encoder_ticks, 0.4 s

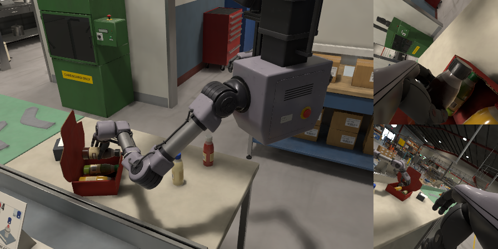R joints 38 32 107 92 -93 -26, 533 -226 401, 8 44 -89, 34 83 44, 60, tips 15 9 124, 24 84 125, 5 84 125, -14 84 122, -36 85 110. L joints 0 49 99 42 -54 -25, 510 546 152, 17 36 -92, -90 44 0, 44, tips 15 -17 124, 23 -76 125, 5 -77 125, -14 -78 122, -33 -72 109. Torso joints 619. Base. Camera -730 755 966, 77 -41 -49, -48 -88 -1
2476,2417,3270,3093,990,1750,60,15,9,124,24,84,125,5,84,125,-14,84,122,-36,85,110,2053,2608,3169,2527,1438,1759,44,15,-17,124,23,-76,125,5,-77,125,-14,-78,122,-33,-72,109,619,0,0,2048

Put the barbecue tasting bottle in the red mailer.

2477,2416,3270,3093,990,1750,60,15,9,124,24,83,125,5,84,125,-14,84,122,-36,85,110,2062,2598,3156,2520,1423,1743,30,18,-52,114,21,-57,121,5,-66,123,-13,-72,121,-34,-72,109,619,0,0,2048
